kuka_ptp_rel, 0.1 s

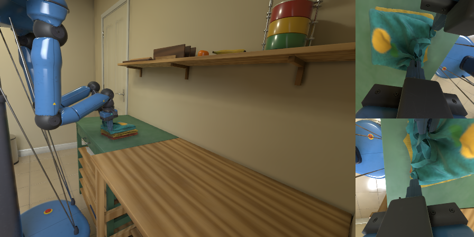R joints -11 -11 126 7 -104 -83, 383 -131 81, 16 14 -98, 98 9 18, 0. L joints -35 1 120 1 -104 -50, 403 -18 116, 22 -19 -96, -97 -9 -21, 3. Torso joints 697. Base. Camera -145 -1106 397, 76 61 -21, 64 -76 8

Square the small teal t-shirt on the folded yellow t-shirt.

R: PTP_REL {A1 -0.40, A2 0.78, A3 -1.20, A4 -0.16, A5 -0.76, A6 0.43}
L: PTP_REL {A1 -0.07, A2 -0.21, A3 0.02, A4 -0.02, A5 0.19, A6 0.06}
L: GRIP(2.5)
